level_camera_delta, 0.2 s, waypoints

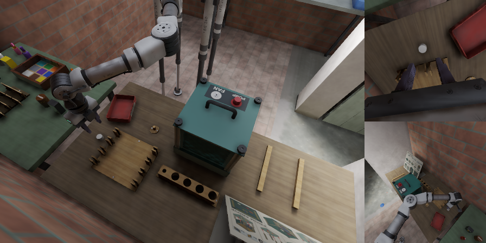R -347 633 385, 1 100 0, 50 -1 87, 46. Base. Camera 748, 3 84 54, 100 -3 0

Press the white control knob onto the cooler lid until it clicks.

R490540500499500501500 B499500500
